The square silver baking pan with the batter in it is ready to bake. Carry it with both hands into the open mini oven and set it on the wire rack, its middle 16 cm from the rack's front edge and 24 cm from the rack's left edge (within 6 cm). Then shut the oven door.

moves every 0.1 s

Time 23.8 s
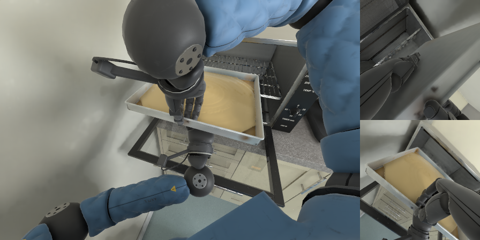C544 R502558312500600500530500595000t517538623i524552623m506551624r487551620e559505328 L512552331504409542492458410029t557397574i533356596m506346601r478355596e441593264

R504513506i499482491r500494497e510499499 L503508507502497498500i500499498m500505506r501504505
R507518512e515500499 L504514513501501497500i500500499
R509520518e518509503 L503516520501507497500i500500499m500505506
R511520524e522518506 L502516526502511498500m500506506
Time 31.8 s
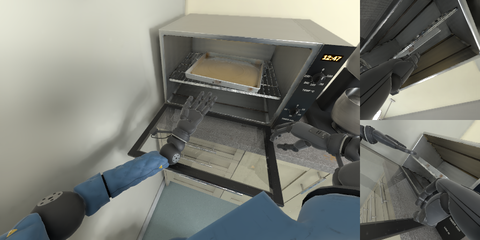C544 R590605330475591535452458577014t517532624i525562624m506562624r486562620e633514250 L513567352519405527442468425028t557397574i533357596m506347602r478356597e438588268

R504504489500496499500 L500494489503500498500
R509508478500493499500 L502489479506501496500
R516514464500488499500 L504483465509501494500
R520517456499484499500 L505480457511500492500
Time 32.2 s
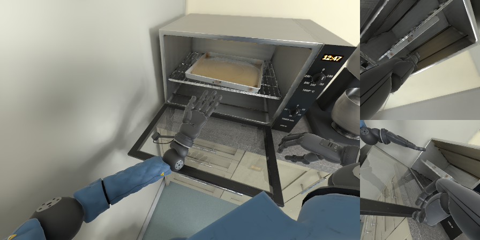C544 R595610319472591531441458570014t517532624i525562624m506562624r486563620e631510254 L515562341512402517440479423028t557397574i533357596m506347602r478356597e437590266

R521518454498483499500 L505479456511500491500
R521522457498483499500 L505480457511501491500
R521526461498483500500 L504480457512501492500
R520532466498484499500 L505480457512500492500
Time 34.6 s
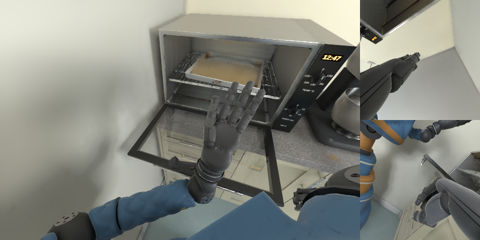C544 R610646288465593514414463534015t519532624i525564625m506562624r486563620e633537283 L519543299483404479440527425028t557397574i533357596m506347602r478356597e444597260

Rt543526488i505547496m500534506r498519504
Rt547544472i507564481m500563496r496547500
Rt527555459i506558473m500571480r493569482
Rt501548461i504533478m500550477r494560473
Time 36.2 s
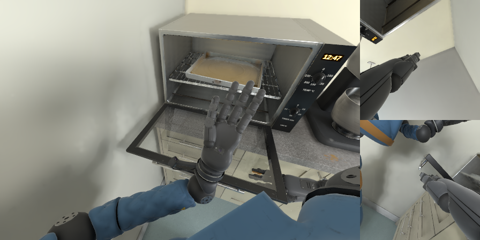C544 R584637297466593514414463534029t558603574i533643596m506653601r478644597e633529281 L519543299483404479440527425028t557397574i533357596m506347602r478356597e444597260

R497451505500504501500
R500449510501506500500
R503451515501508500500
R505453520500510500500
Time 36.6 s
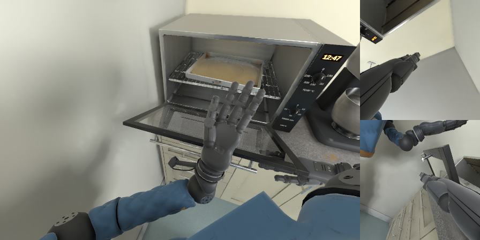C544 R585616303467593517418463543029t558603574i533643596m506653601r478644597e630510272 L519543299483404479440527425028t557397574i533357596m506347602r478356597e444597261

R507456525500511500500
R508459530501512500500r500500499
R508464534501512501500
R509469536500512501500
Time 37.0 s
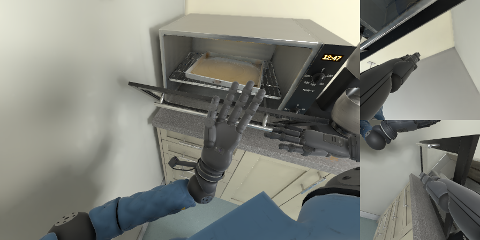C544 R588600317471593523426463557029t558603574i533643596m506653601r478643597e623496265 L519543299483404479440527425028t557397574i533357596m506347602r478356597e444597261

R509475536500512500500r500500499e496493492
R509481534500511500500r500499501e501499493
R508487531501510501500r500500501e503503499
R506493528501509500500r500501500
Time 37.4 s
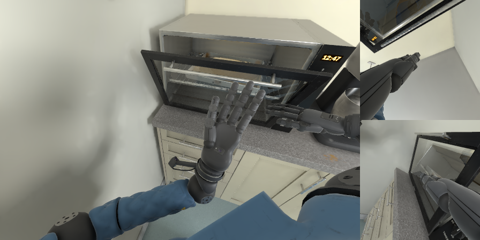C544 R592593332474593527436463567029t558603574i533643596m506653601r478643598e622495263 L519543299483404479440527425028t557397574i533357596m506347602r478356597e444597261

R505496525500508500500r500501500
R504498521500507500500r500502498
R504499517501506500500 L499499498
R503500514501505500500r500502498
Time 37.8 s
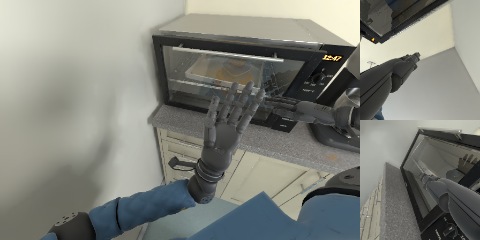C544 R594593342477593529443463573029t558603574i533643596m506653601r478645597e624497265 L519543299483404479440527425028t557397574i533357596m506347602r478356597e444597260

R502500512500504500500
R501499508500503500500r500499500
R500499503r500500499
Rr500499500
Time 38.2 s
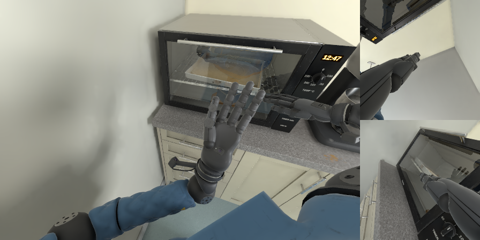C544 R595594345478593530446463575029t558603574i533643596m506653601r478645596e625499266 L519543299483404479440527425028t557397574i533357596m506347602r478356597e444597260

Rr500500501
hold
R500499494r500499501
R502500484r500500499
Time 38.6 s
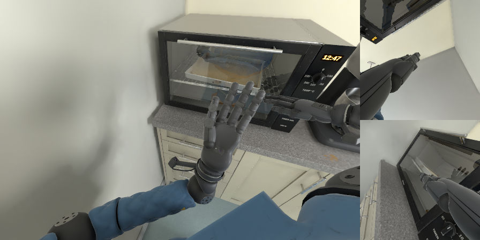C544 R595594344478593530446463575029t558603574i533643596m506653601r478644598e625499265 L519543299483404479440527425028t557397574i533357596m506347602r478356597e444597260

R504501474
R505502465r500502497
R506503462
R505503467
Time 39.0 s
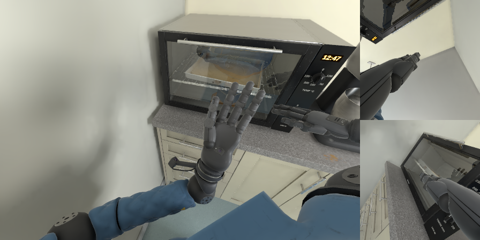C544 R598595330478593531446462575029t558603574i533643596m506653601r478642600e624497258 L519543299483404479440527425028t557397574i533357596m506347602r478356597e444597261

R503502476
R501500488
R500499496r500503497
hold
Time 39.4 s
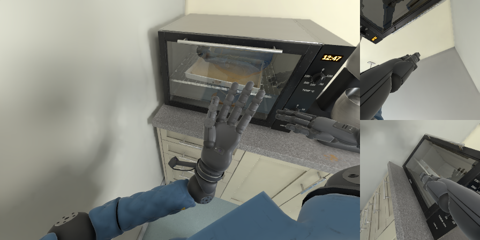C544 R598596325478593530446463575029t558603574i533643596m506653601r478643599e623496255 L519543299483404479440527425028t557397574i533357596m506347602r478356597e444597260

Rr500503497
Rr500502497
hold
hold
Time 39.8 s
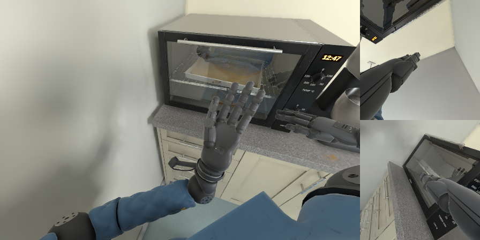C544 R598596325478593530446463575029t558603574i533643596m506653601r478644598e623496256 L519543299483404479440527425028t557397574i533357596m506347602r478356597e444597260

Rr500501498
Rr500501498
Rr500502497
Rr500502497
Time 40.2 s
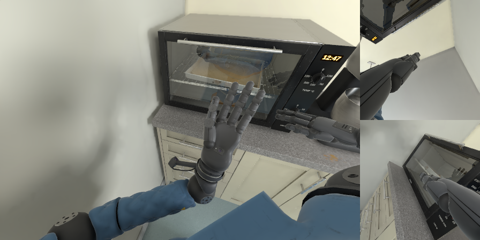C544 R598596325478593530446463575029t558603574i533643596m506653601r478642600e623496256 L519543299483404479440527425028t557397574i533357596m506347602r478356597e444597260

hold
hold
hold
hold
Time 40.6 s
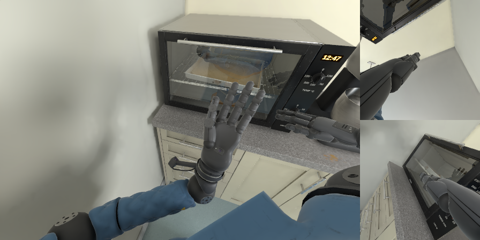C544 R598596325478593530446463575029t558603574i533643596m506653601r478642601e623496256 L519543299483404479440527425028t557397574i533357596m506347602r478356597e444597260

done
